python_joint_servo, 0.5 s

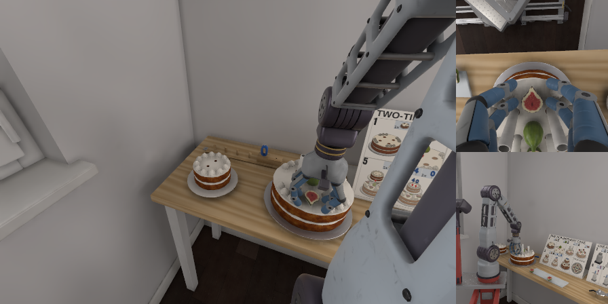R joints 41 -2 141 0 41 -82, 545 -198 114, 0 0 -100, 74 67 0, 46, tips 18 -31 146, 18 31 146, -18 32 147, -18 -32 147. Torso joints 297. Base. Head -26 34. Camera 323 152 507, 74 -36 -57, -43 -90 0
arm.servo_j([0.707, -0.031, 2.455, -0.002, 0.716, -1.440])
arm.gripper.move(0.046)
arm.move_thumb(0.018, -0.031, 0.146)
arm.move_index(0.018, 0.031, 0.146)
arm.move_middle(-0.018, 0.032, 0.147)
arm.move_ring(-0.018, -0.032, 0.147)
torso.move(0.297)
base.move(0.000, 0.000, 0.000)
head.move(-0.449, 0.602)

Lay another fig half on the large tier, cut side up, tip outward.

arm.servo_j([0.709, -0.086, 2.414, -0.002, 0.813, -1.441])
arm.move_thumb(0.018, -0.031, 0.147)
arm.move_ring(-0.018, -0.032, 0.146)
